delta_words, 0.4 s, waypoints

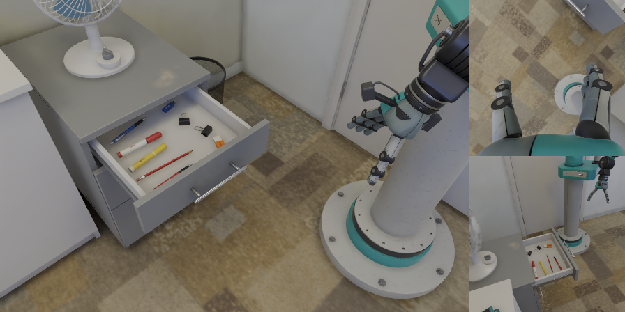R 245 484 450, -39 92 2, 6 1 100, 106, tips 0 -64 122, 19 62 123, 0 62 123, -19 62 123. Camera 763, 1 74 67, 100 -1 0

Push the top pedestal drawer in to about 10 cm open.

R left 107 down 106 away 15 tipaway 9 ccw 19
